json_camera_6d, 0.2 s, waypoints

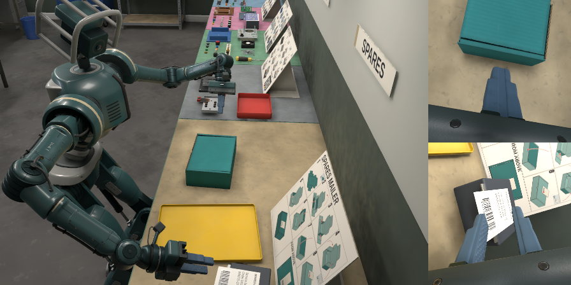R -21 320 1025, 91 23 34, 40 -72 -57, 31. L 26 -134 1659, -8 100 -3, -99 -8 13, 0. Base. Camera 944, 0 -84 -54
{"right": {"position": [-0.021, 0.320, 1.025], "rotation": [-0.113, -0.653, 0.749, 0.397, -0.720, -0.568], "gripper": 0.031}, "left": {"position": [0.026, -0.134, 1.659], "rotation": [-0.129, -0.043, -0.991, -0.988, -0.076, 0.132], "gripper": 0.000}, "base": [0.000, 0.000, 0.000]}

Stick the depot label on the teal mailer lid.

{"right": {"position": [-0.023, 0.325, 1.030], "rotation": [-0.112, -0.636, 0.763, 0.345, -0.746, -0.570], "gripper": 0.031}, "left": {"position": [0.026, -0.134, 1.659], "rotation": [-0.129, -0.042, -0.991, -0.988, -0.076, 0.132], "gripper": 0.000}, "base": [0.000, 0.000, 0.000]}
